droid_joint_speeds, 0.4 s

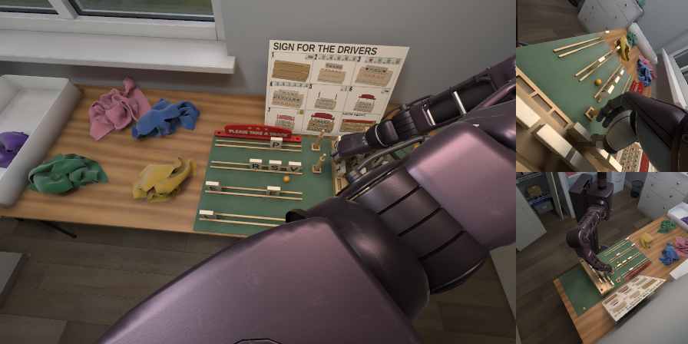R joints 2 111 -70 115 18 13 25, 222 -419 114, 2 -22 -98, 58 80 -16, 18, tips 12 25 104, 19 56 103, 3 55 102, -8 34 55, -18 33 50. Torso joints 735. Base. Head -32 64. Camera 102 -36 654, 37 -23 -90, -53 -85 0

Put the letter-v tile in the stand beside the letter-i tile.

[0.67, -0.23, -0.39, 0.19, -0.03, 0.31, -0.60, 0.69, 0.002, -0.001, 0.000, 0.003, 0.002, 0.003, 0.003, 0.008, 0.005, 0.000, 0.000, 0.000, 0.000, 0.000, 0.000, 0.000, 0.000, 0.000, 0.000, 0.00, 0.00]
